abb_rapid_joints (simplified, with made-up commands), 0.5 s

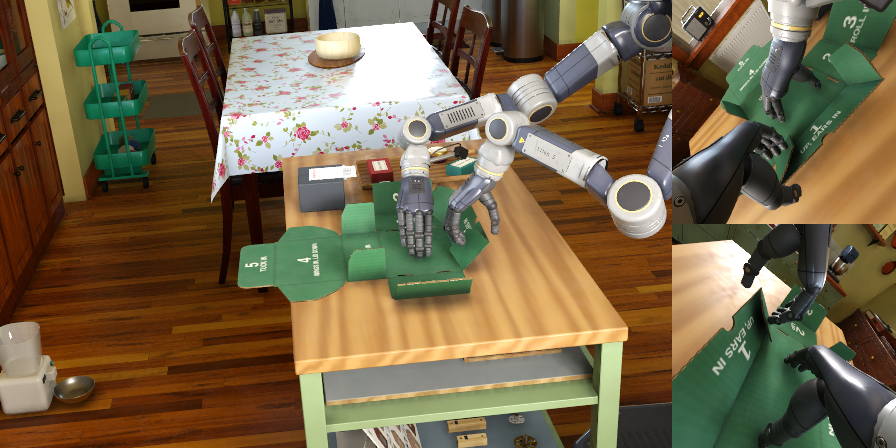R joints 1 60 -43 28 74 -69 -77, 612 -4 15, 1 3 -100, 9 100 3, 96, tips 15 -12 123, 21 105 124, 4 107 125, -12 106 121, -28 104 102. L joints 29 50 -70 89 35 -86 36, 509 88 67, -24 5 -97, -95 17 24, 53, tips 15 -13 125, 21 -82 125, 4 -80 125, -12 -81 121, -28 -83 109. Torso joints 666. Base. Camera 778 1797 866, 1 -91 -40, -100 2 -7
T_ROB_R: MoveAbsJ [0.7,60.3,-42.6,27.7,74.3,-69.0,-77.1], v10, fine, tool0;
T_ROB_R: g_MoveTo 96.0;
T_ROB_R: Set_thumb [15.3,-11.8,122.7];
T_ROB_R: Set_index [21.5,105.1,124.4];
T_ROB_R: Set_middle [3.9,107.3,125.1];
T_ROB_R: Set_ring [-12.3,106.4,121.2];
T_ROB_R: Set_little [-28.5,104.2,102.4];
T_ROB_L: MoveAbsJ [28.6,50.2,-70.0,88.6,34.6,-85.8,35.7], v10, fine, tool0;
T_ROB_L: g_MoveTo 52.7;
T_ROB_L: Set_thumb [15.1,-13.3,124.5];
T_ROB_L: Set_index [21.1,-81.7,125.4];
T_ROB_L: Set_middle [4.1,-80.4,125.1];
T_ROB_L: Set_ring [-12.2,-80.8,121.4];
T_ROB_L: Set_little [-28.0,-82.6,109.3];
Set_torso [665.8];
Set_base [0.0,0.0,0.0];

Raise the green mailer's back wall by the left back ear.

T_ROB_R: MoveAbsJ [-0.4,60.5,-42.7,25.1,74.2,-68.2,-77.8], v30, fine, tool0;
T_ROB_R: g_MoveTo 88.5;
T_ROB_R: Set_thumb [14.8,-8.4,123.4];
T_ROB_R: Set_index [21.5,106.3,124.3];
T_ROB_R: Set_middle [1.8,106.7,126.2];
T_ROB_R: Set_ring [-12.2,106.2,121.3];
T_ROB_R: Set_little [-28.3,103.8,102.5];
T_ROB_L: MoveAbsJ [26.1,58.0,-64.5,88.0,41.1,-91.9,34.8], v150, fine, tool0;
T_ROB_L: g_MoveTo 52.5;
T_ROB_L: Set_thumb [15.1,-13.7,124.6];
T_ROB_L: Set_index [21.1,-79.7,125.4];
T_ROB_L: Set_middle [4.1,-80.2,125.2];
T_ROB_L: Set_ring [-12.3,-81.3,121.4];
T_ROB_L: Set_little [-28.0,-82.5,109.3];
Set_base [0.0,0.2,0.0];
